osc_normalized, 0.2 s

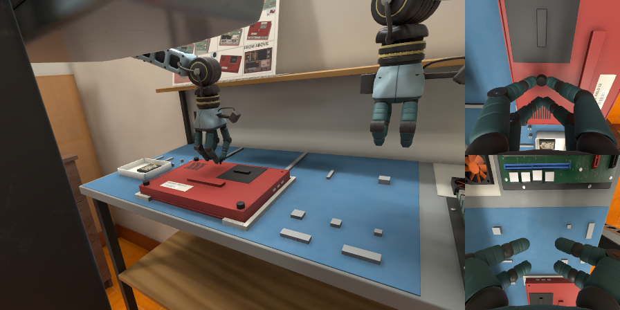R 370 -227 929, 0 0 -100, -100 0 0, 30, tips 19 -23 109, 19 23 109, -19 23 109, -19 -23 109. L 376 182 872, 1 5 -100, -100 0 -1, 11, tips 18 12 130, 19 -15 131, -19 -5 131, -19 7 131. Base. Camera -114 -250 1073, 76 57 -30, 57 -81 -11

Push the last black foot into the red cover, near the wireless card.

[0.000, 0.000, 0.000, 0.000, 0.000, 0.000, 0.47, 0.000, 0.000, 0.000, 0.000, 0.000, 0.000, 0.000, 0.000, 0.000, 0.000, 0.000, 0.000, 0.070, -0.251, -0.005, 0.000, 0.000, 0.000, 1.00, 0.000, 0.000, 0.000, 0.000, 0.000, 0.000, 0.000, 0.000, 0.000, 0.000, 0.000, 0.000, 0.000, 0.000, 0.000]
